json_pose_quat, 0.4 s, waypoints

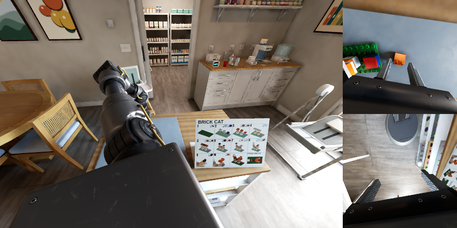R 364 -129 369, 0 0 -100, 0 100 0, 110. L 144 763 52, 0 0 -100, 93 -36 0, 44. Base. Head 67 39. Camera 83 79 691, 30 72 -63, 92 -39 0
{"right": {"position": [0.364, -0.129, 0.369], "rotation": [0.000, 0.000, -1.000, 0.000], "gripper": 0.110}, "left": {"position": [0.144, 0.763, 0.052], "rotation": [0.002, 0.825, 0.565, 0.000], "gripper": 0.044}, "base": [0.000, 0.000, 0.000], "head": [1.171, 0.679]}

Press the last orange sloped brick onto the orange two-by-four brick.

{"left": {"position": [0.143, 0.765, 0.028]}}
